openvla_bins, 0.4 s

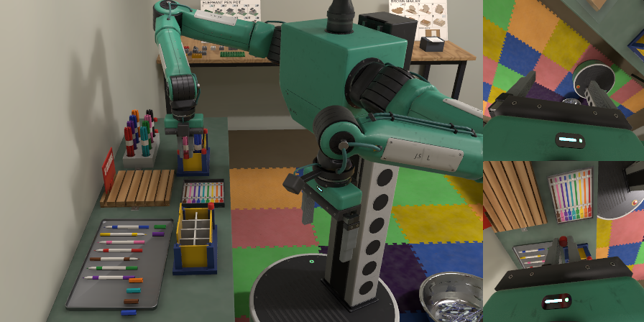R -167 -24 1419, 0 88 48, 100 -2 4, 17. L 155 136 859, 0 88 48, -44 -43 79, 110. Base. Camera 850, 0 -88 -48

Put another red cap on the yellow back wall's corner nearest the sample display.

125 170 66 128 128 128 0 128 128 128 128 128 128 255 128 128 128
